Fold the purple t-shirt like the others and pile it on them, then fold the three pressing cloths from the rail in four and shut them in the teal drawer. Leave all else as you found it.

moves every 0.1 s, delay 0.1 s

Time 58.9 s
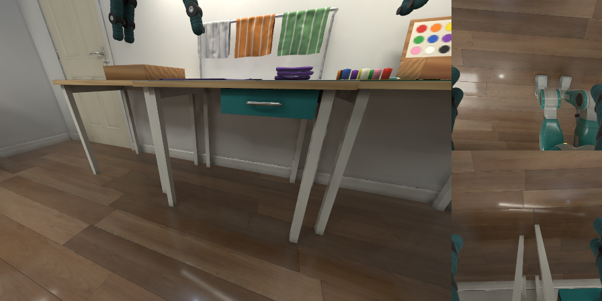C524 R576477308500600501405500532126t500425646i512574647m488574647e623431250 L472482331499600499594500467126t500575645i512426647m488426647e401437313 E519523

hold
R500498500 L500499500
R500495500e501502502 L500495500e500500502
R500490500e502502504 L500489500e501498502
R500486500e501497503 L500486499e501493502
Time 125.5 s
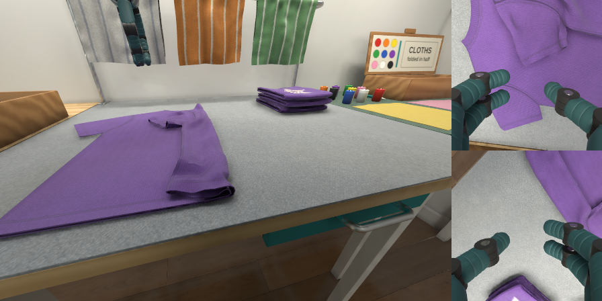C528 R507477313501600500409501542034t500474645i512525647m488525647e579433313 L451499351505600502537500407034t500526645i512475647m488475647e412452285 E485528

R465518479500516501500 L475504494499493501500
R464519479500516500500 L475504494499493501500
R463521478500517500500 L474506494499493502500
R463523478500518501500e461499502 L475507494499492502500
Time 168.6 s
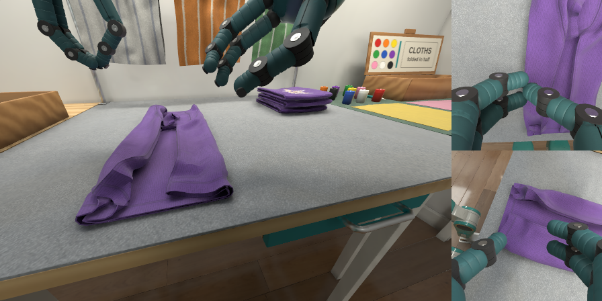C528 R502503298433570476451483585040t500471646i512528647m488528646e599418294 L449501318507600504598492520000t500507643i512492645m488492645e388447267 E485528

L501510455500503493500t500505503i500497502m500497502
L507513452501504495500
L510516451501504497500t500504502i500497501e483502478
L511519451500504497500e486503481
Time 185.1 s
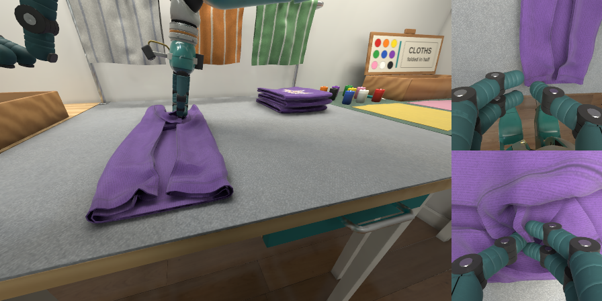C528 R473527353482598495474500597000t500492646i512507648m488503646e550469321 L457498290517598505595482526005t500512646i512489646m488489646e379446256 E485528

R513499504499500502500
R508500502
hold
hold
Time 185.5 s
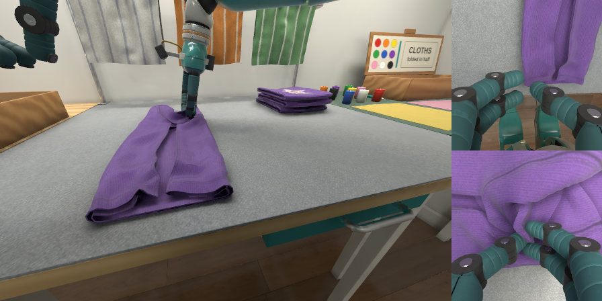C528 R477527354480598494474501597000t500492646i512507648m488503646e554469321 L457498290517598505595482526005t500512646i512489646m488489646e379446256 E485528

hold
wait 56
R501500500500503500500
R502500499499506500500
R503500498498508500500
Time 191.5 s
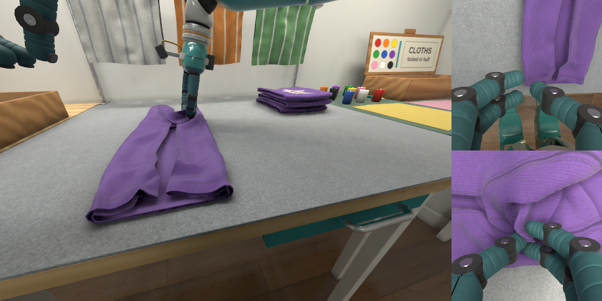C528 R477527354480598494477501597000t500492646i512507648m488503646e555469321 L457498290517598505595482526005t500512646i512489646m488489646e379446256 E485528

R503500497498509499500
R503499497498510499500
R504499498498511499500
R504499498498512499500
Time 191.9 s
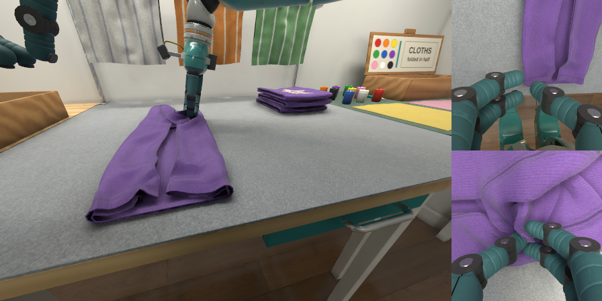C528 R478527353480598494491504600000t500493646i512507648m488503646e557469321 L457498290517598505595482526005t500512646i512489646m488489646e379446256 E485528

R504500497497512499500
R504500497497512500500
R504500497498511500500e508496500
R504499497498510499500
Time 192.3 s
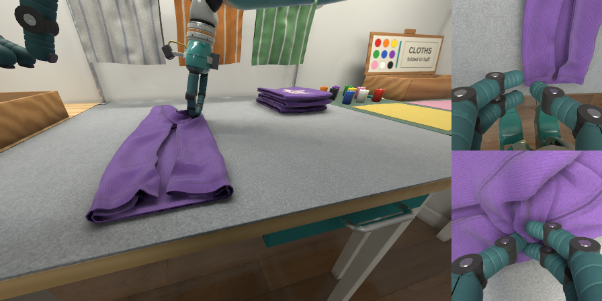C528 R480526352480598494509508599000t500493646i512506648m488503646e559468321 L457498290517598505595482526005t500512646i512489646m488489646e379446256 E485528

R503499498498510499500
R502499498498508499500
R502500498498507500500
R502500499499504500500
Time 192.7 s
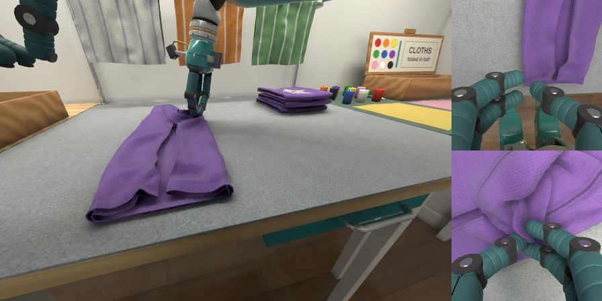C528 R481526351480598494522511597000t500493646i512506648m488503646e560468321 L457498290517598505595482526005t500512646i512489646m488489646e379446256 E485528

hold
hold
hold
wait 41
L497501507501504500500t500507500i500493500m500493500
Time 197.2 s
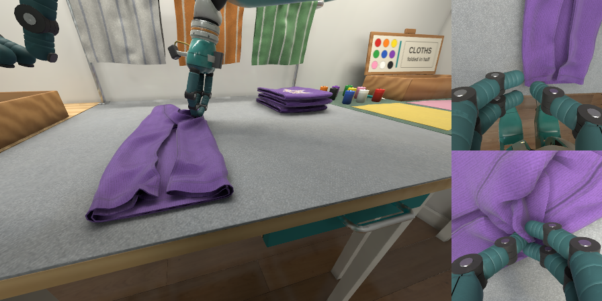C528 R482526351480598494525511596000t500493646i512506648m488503646e561468321 L457498290517598505595482526005t500512646i512489646m488489646e379446256 E485528

R499500500 L494501513503508499500t500515500i500485500m500485500
L493501515503509499500t500521500i500479500m500478500
L492502516503510499500
R499500500500499500500 L493502516504511499500
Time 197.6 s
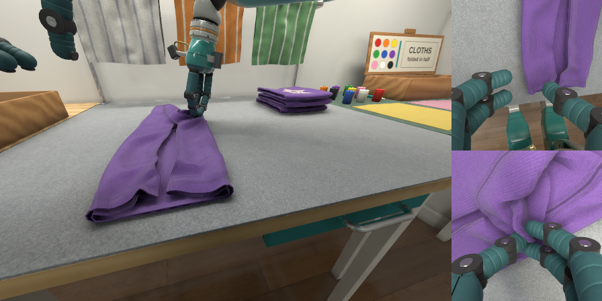C528 R481526351480598494525511596000t500493646i512506648m488503646e561468321 L454498296519598506597480512042t500530646i512471647m488471647e378448256 E485528

L493502517504511498500m500496500
R499500500500499501500 L492503518504512498500
L492504519505513498500
R499500500 L493504520505513498500e499505500
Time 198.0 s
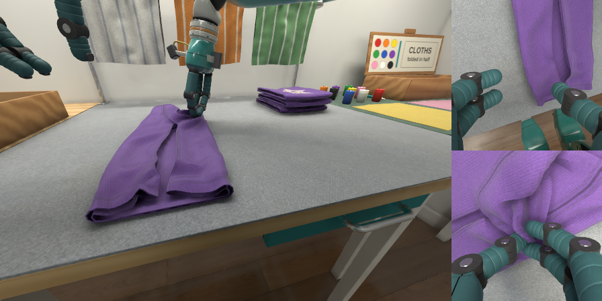C528 R481526351479598494523511597000t500493646i512506648m488503646e560468321 L451500304524597508597477493049t500534646i512467646m488467647e377452255 E485528

R499500500500499500500 L493504521505514498500e500504501
R499500500 L492505522505515498500
R499500500501499501500 L492506523506516498500
R499501500 L493507524506517498500
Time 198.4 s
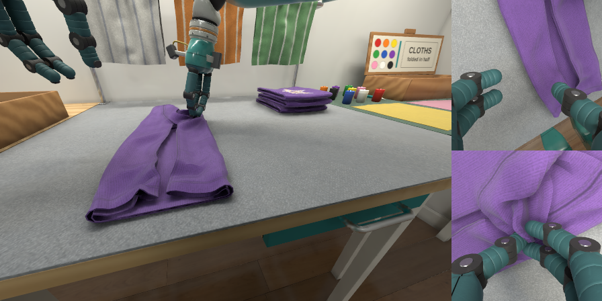C528 R481526351479598494522511597000t500493646i512506648m488503646e560468321 L447502314529595510592475470049t500534646i512467646m488467647e378455256 E485528

R499500500500499500500 L493507524506517498500
R498500500 L493507524506517498500
R498500500500499501500 L493507523507517498500
L494507523508517498500
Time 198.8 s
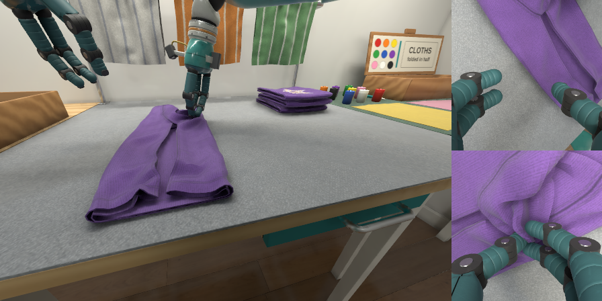C528 R480526351478597494520511597000t500493646i512506648m488503646e560468321 L445505324535593510580476445049t500534646i512467646m488467647e380459260 E485528

L494508523508516499500
R499500501500499500500 L496509522509515501500
R498500501 L498510521509515501500
R498500500500499501500 L499510521508514500500
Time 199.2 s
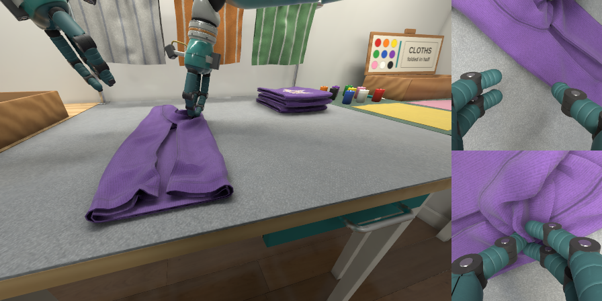C528 R479526351478597493519511598000t500493646i512506648m488503646e559469321 L443509334538592512564484425049t500534646i512467646m488467647e382464263 E485528

R499500500500499501500 L500510520508513500500
L500509518508513501500
R499500500500499500500 L501510517507512501500
L502510516507511500500
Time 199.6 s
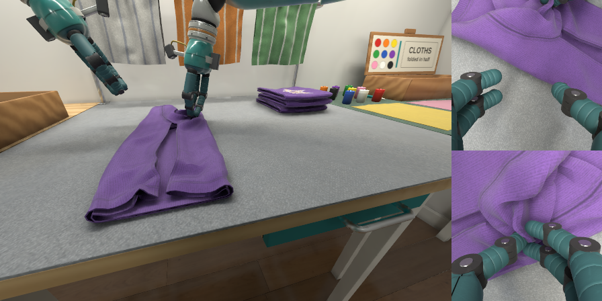C528 R479526351477597493518511598000t500493646i512506648m488503646e559469321 L443513342540590514548493413049t500534646i512467646m488467647e386468268 E485528

R499500500 L502510515507511500500
R499500500 L502509514506510501500
R499500500500499501500 L502508514505509501500
L502508513505509500500
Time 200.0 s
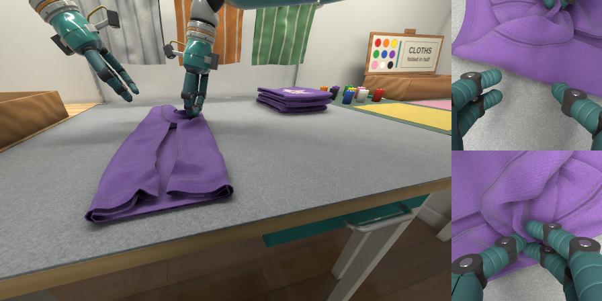C528 R479526351477597493517511598000t500493646i512506648m488503646e559469321 L444517349542589516534501406049t500534646i512467646m488467647e390471271 E485528

L502507511505508500500
R499500500 L501505507503505500500
hold
hold
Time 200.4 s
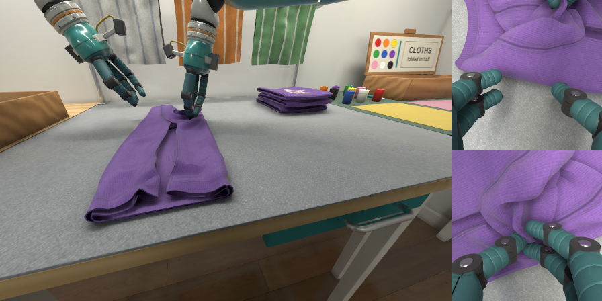C528 R478526351477597493516511598000t500493646i512506648m488503646e559469321 L445519352544588516526505404049t500534646i512467646m488467647e393472273 E485528

hold
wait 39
R500500500500500501500 L506501502501500500500
R501500500500500503500 L512502504
R501501500499500504500 L516504505501500501500
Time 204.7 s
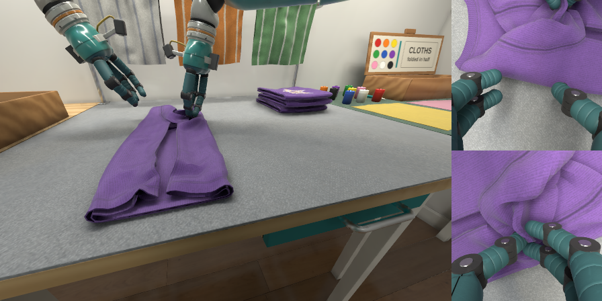C528 R478526351476597493516511598000t500493646i512506648m488503646e560469321 L446520352544588517526506404049t500534646i512467646m488467647e394473274 E485528

R501501500498500505500 L516506505
R500500500498500505500 L514508505501500500500
R500500500499500505500 L512510504502500500500
R501500500499500505500 L508513502
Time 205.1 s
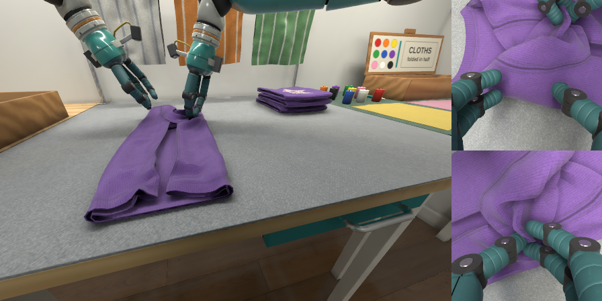C528 R478526351469595491515515598000t500493646i512506648m488503646e563471321 L453522355544588518526507404049t500534646i512467646m488467647e397474276 E485528

R501500500499500505500 L506514501
R500500500499500505500 L504515501
R500500500499500504500 L502513501
L500508500
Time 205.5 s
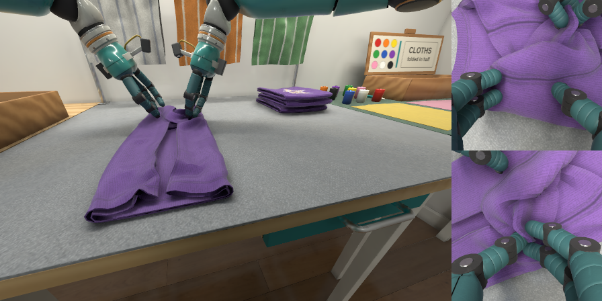C528 R478526351462592490514517598000t500493646i512506648m488503646e567473321 L455528355543588519526508404049t500534646i512467646m488467647e398477276 E485528

hold
L500500500
hold
hold
L500500500
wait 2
L500501500
L500502500
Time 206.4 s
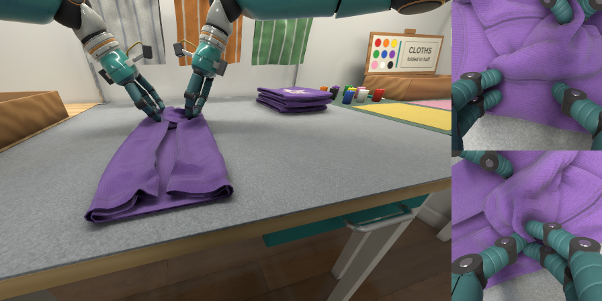C528 R479526351461592489514517597000t500493646i512506648m488503646e567473320 L455530355543588519526508404049t500534646i512467646m488467647e398478276 E485528

hold
hold
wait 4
L500501500
L500502500
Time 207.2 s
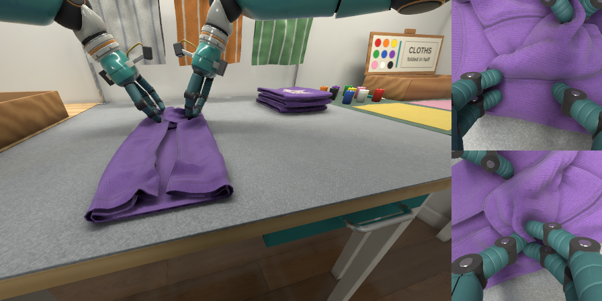C528 R479526351461592489514517597000t500493646i512506648m488503646e567473320 L455530355543588519526508404049t500534646i512467646m488467647e399478276 E485528

hold
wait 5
L500501500
L500502500
hold
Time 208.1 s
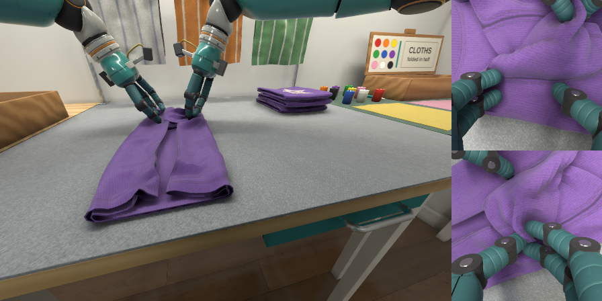C528 R479526351461592489514517597000t500493646i512506648m488503646e567473320 L455531355543588519526508404049t500534646i512467646m488467647e399478276 E485528

Lt500501500
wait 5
L500502500
hold
L500502500
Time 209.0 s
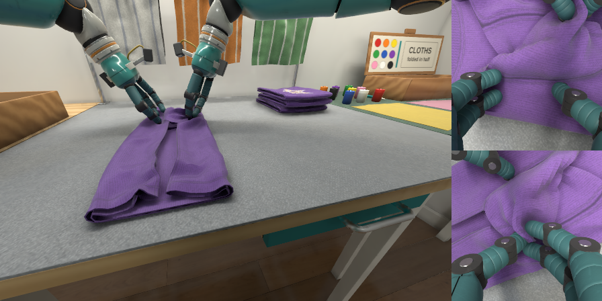C528 R479526351461592489514517597000t500493646i512506648m488503646e567473321 L455531355543588519526508404050t500534645i512467646m488467647e399479276 E485528

hold
hold
hold
hold
Lt500501500
hold
Lm500499500
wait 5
L498501499
L496501499
L494502499
L493501498e495497498
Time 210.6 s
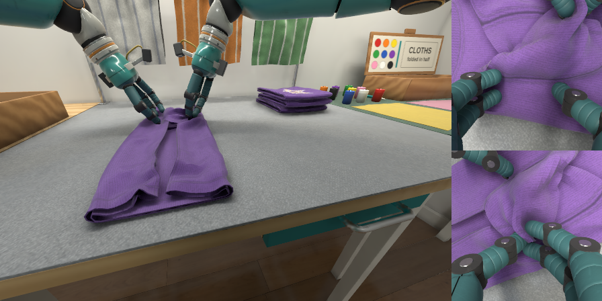C528 R479526351461592489514517597000t500493646i512506648m488503646e567473321 L454531355544588519526508404050t500534645i512467646m488467647e398479276 E485528

L491501498
L490501498
L491501498
L492501498
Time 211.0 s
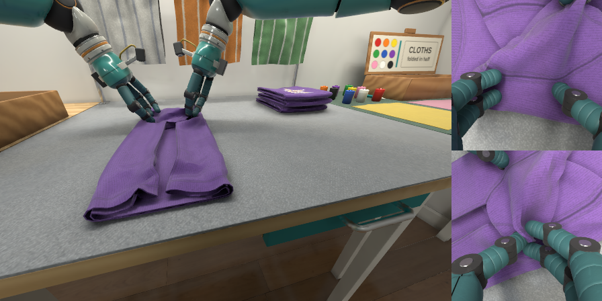C528 R479526351461592489514517597000t500493646i512506648m488503646e567473321 L451531354544588519526508404050t500534645i512467646m488467647e396478275 E485528

L493501498
L494501499m500501500
L496501499t500501501
hold
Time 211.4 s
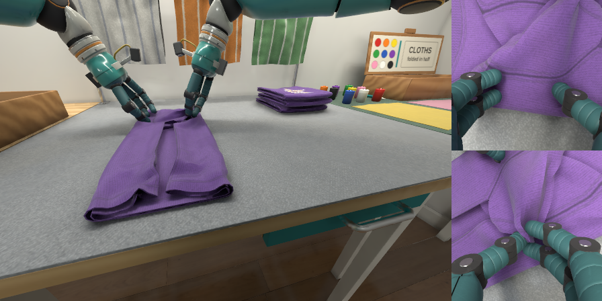C528 R478526351461592489514517597000t500493646i512506648m488503646e567473321 L449531353544588519526508404050t500534645i512467646m488467647e394478274 E485528

L499501500
hold
Lt500501500
R499502500501500497500 L499499500
R498503499502500492500 L499498500
R496504499503500489500 L499496500
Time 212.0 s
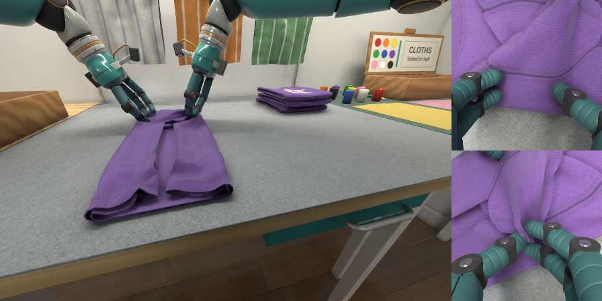C528 R478527351464593490515516598000t500493646i512506648m488503646e564472321 L448531353543588519526508404050t500534646i512467646m488467647e394477273 E485528

R496504499503500488500 L500494500
R497504499503500489500 L500494500
R497504499503500490500 L500495500
Lt500499500
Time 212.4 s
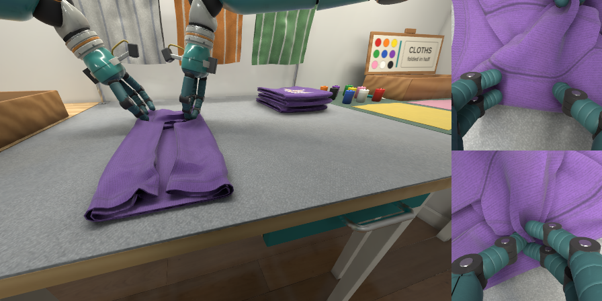C528 R477528351480598494517509598000t500493646i512506648m488503646e556470321 L448529353543588519526508404050t500535646i512467646m488467647e394476273 E485528

hold
hold
hold
hold
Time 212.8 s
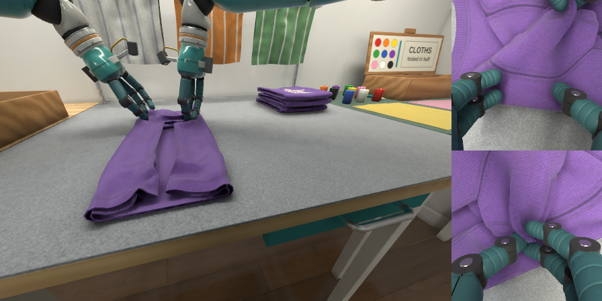C528 R477529350483598495517508598000t500493646i512506648m488503646e555469321 L448528353543588519526508404050t500534646i512467646m488467647e394476273 E485528

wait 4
Rt500508495i500493496m500496497
Rt500493499i500507499m500511500
Rt500481499i500519499m500521500
Rt500478500i500521500m500523501
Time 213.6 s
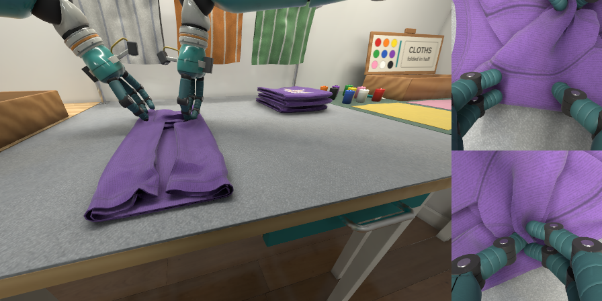C528 R477529350483598495517508598007t500487645i512512646m488510646e555469321 L448528353543588519526508404049t500534646i512467646m488467647e394476273 E485528

Ri500518500m500519501
Rt500492500i500509500m500510500
Rt500498500i500503500
hold
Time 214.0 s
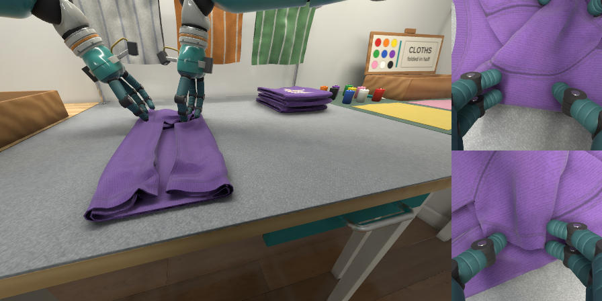C528 R477529350483598495517508598040t500471645i512528647m488528646e555469321 L448528353543588519526508404049t500534646i512467646m488467647e394476273 E485528

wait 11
R501489500500498501500t500498500i500502500m500503500e501491501 L497489499496498502500t500498499i500501500m500501500
R503478500500495502500 L494478498493496503500t500492498i500506499m500506499
R504474501501494502500t500498500 L493474497492495504500t500496499i500502500m500503500
R504478500500494502500 L493480497491494504500t500490498i500507499m500508499
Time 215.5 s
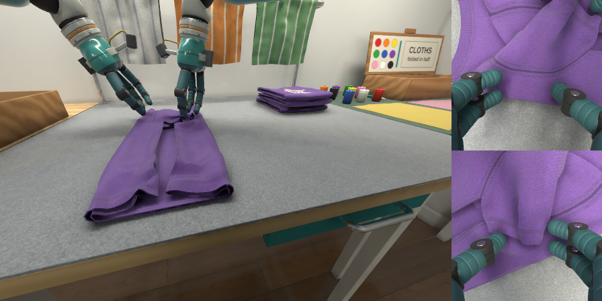C528 R478523350482598495512508599043t500469645i512530647m488530646e557466322 L447522353540590515530503405043t500530645i512470646m488470646e395471275 E485528

R503482500501493502500 L494484498493492503500t500503501i500499501m500499501
R503487500501491501500 L494488497495491501500m500498500
R503488499501489500500 L494490496496490500500
R503488499502488500500 L494490497496488500500m500498500
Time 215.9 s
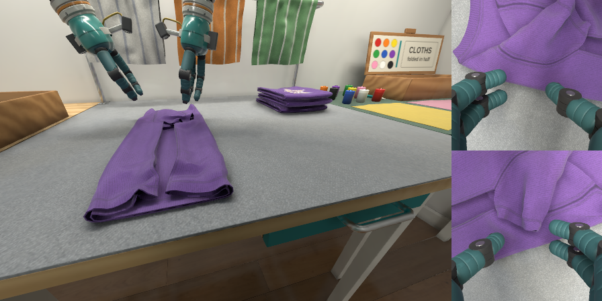C528 R479516350480598494500506600044t500469645i512530647m488531646e558463322 L444516351535593511541495409042t500530645i512470647m488471647e395467276 E485528

R503488499502488500500 L494490497496487500500
R504488499502487500500 L494490497496487499500
R504488499502487501500 L494490496496487499500
R504488498502486501500 L494490496496486500500
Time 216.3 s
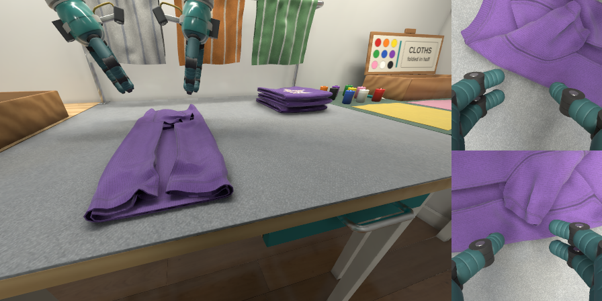C528 R481510350481598493481503598044t500469645i512530647m488531646e559461322 L441512350534593512558489419045t500532645i512470647m488470647e393464274 E485528

R505488498502485500500 L494490496496485500500
R504488498503484500500 L493489496495484499500
R504488497503484500500 L493489496495484499500
R504488497503484501500e505490499 L493490496495484500500
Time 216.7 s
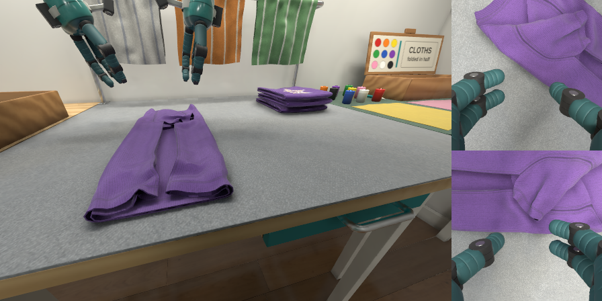C528 R483505349482598493459499591044t500469645i512530647m488531646e560459321 L438507348531594513575484435045t500532645i512470647m488470647e391461272 E485528

R505488497503483501500e505491499 L493490496495483500500
R505488497503483500500 L494490496495482499500
R505489496502483500500 L494490496495482499500
R504489496502482501500 L493491496494482500500
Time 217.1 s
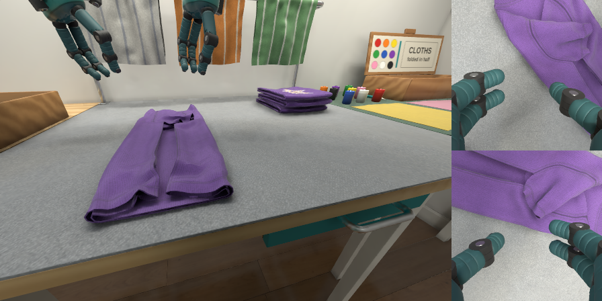C528 R485500347483598493438495578044t500469645i512530647m488531646e562456321 L435503346528595514589480459045t500532645i512470647m488470647e389458270 E485528

R505489496503482501500 L494491496494482500500
R505490496503482500500 L494492496495482499500
R505490496503482500500 L494492496495482499500
R505491495503482500500 L494493496494482500500
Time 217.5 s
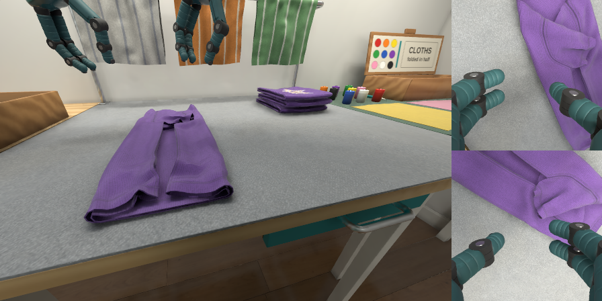C528 R487496346484598493419491558044t500469645i512530647m488531646e563454321 L432499345525596514596477486045t500532645i512470647m488470647e388455269 E485528

R505492495503483501500 L495494497495482500500
R504493495503483501500 L496494497495482499500
R504494494503483500500 L496494497495483499500
R504495494502483500500 L496495497495483500500
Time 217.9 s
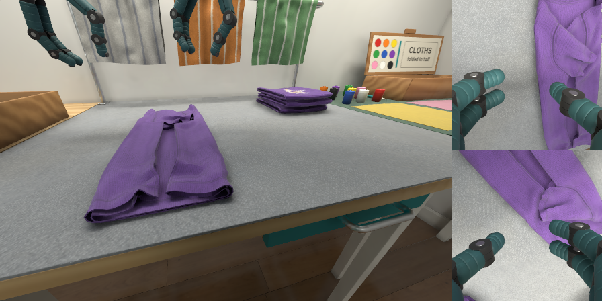C528 R489492343485599494407488534044t500469645i512530647m488531646e565453321 L430496343522597512596476514045t500532645i512470647m488470647e388453269 E485528

R504495494502484500500e505495499 L497496497495483500500e501493499
R504496494502485500500 L497497497495484500500e500493498
R504495494503485501500 L497497497496485499500
R503496495503485501500 L498497497496486499500
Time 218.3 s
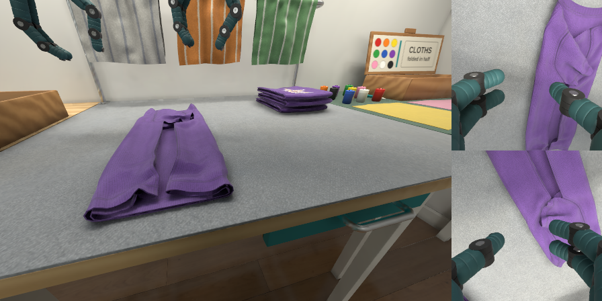C528 R490490341486599494401487510044t500469645i512530647m488531646e567451320 L429494342519598510589478539045t500532645i512470647m488470647e388450268 E485528

R503498495502486500500 L499497498496486500500
R503498495502487500500 L499498498496487500500
R503497494502488500500 L498499498496488500500
R503498494502488500500 L498499498496488499500
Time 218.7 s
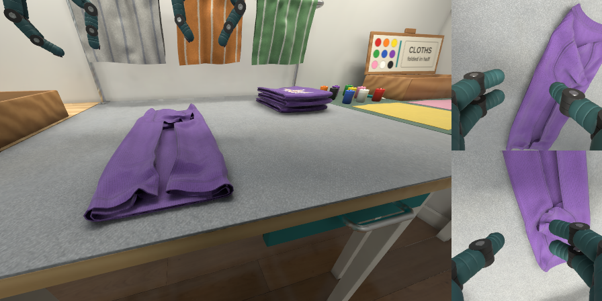C528 R492488338486599495402486489044t500469645i512530647m488531646e569451320 L428493341518598508579481558045t500532645i512470647m488470647e389449268 E485528

R502499495502488501500 L500499498496488499500
R502499495501489501500 L500499498497489500500
R502499495501490500500 L500499499497489500500
R502499495502490500500 L500499499497490500500
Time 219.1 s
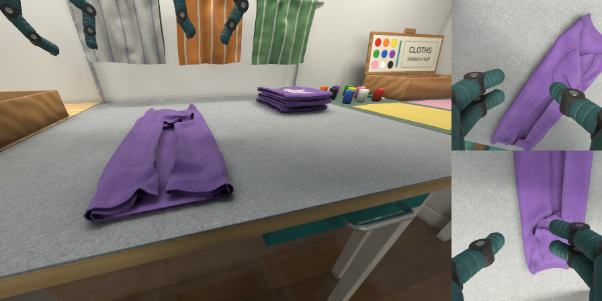C528 R493488336486599495405486472044t500469645i512530647m488531646e570452320 L428493340517598507568484572045t500532645i512470647m488470647e389448269 E485528

R502500495502490500500 L500500499497490500500
R502500496501491500500 L500500499497491500500
R501500497501494500500 L500500499498494499500
hold
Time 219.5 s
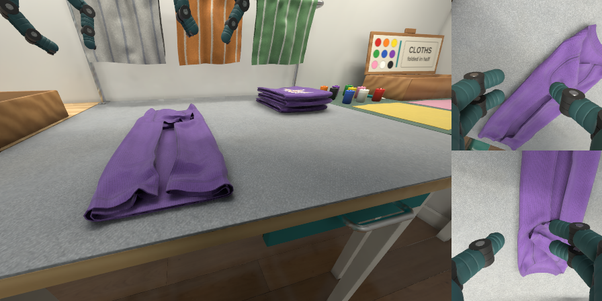C528 R494487334487599496410486459044t500469645i512530647m488531646e571452320 L427493339516599504557487581045t500532645i512470647m488470647e390448269 E485528

L500500500
hold
hold
B507501500
B517502500
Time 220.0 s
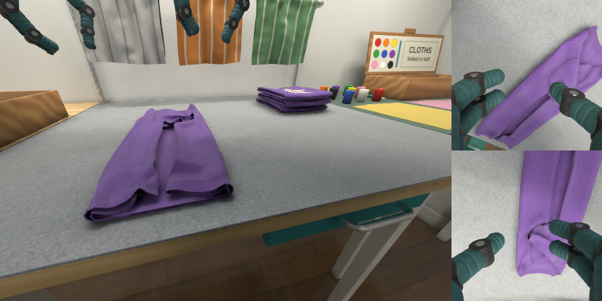C528 R494487334487599496410487458044t500469645i512530647m488531646e571452321 L428492339517598504556487582045t500532645i512470647m488470647e389448270 E485528

B521502500
R499502504499500500500 B514501500
hold
hold
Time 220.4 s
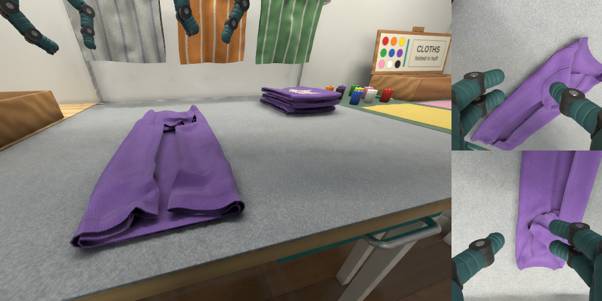C529 R494488334487599495410486458044t500469645i512530647m488531646e571452319 L428493340517598504556487582045t500532645i512470647m488470647e390448268 E485528

hold
hold
hold
hold
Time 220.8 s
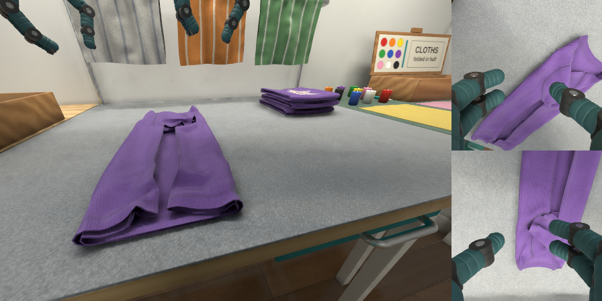C528 R494487334487599496410486458044t500469645i512530647m488531646e571452320 L428493339517598504556487582045t500532645i512470647m488470647e390448269 E485528

hold
R500502500e499507501 L500502500
R499510501e493528505 L500511501e499519504
R499517500499500500500e489545507 L500519500499500500500e498535506
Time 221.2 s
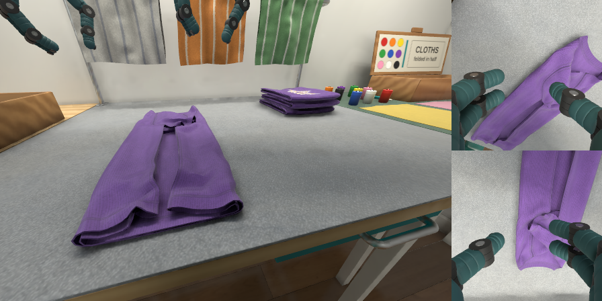C528 R494488334487599496410486458044t500469645i512530647m488531646e570457321 L427493340517598505556486582045t500532645i512470647m488470647e389450269 E485528

R500520500e488549507 L500521500e498538506
R500512500501500500500e489538504 L500511500e499528504
Re490526502 L500504499501500500500e500519503
hold
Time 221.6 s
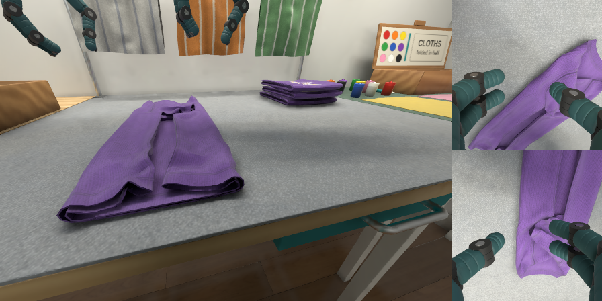C528 R493488335487599495410486458044t500469645i512530647m488531646e565467323 L427493340517598504556487582045t500532645i512470647m488470647e389456272 E485528

hold
hold
hold
R499501504501496500500e502497500 L500501500499498500500
